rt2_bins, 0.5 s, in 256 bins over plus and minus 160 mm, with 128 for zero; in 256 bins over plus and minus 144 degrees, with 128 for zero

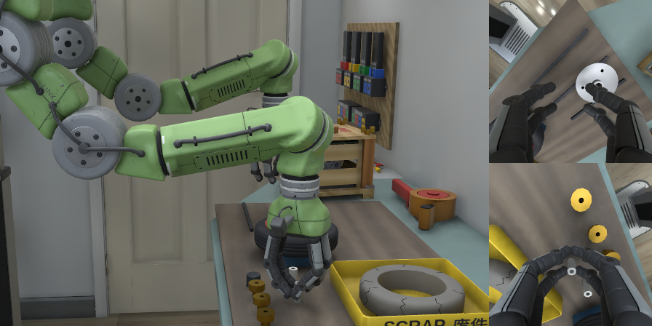R 455 -220 46, 0 1 -100, -86 51 1, 0, tips 19 -6 146, 18 7 146, -18 15 147, -18 -11 147. L 488 227 117, 0 0 -100, 72 69 0, 45, tips 19 30 147, 18 -31 147, -18 -30 146, -18 30 146. Base. Camera 275 -1089 442, 11 97 -22, 99 -11 1

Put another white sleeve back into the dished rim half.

0 129 147 159 128 128 128 255 128 128 128 128 128 128 128 128 128 128 128 128 128 128 128 128 128 128 165 128 128 128 128 128 128 128 128 128 128 128 128 128 128 128
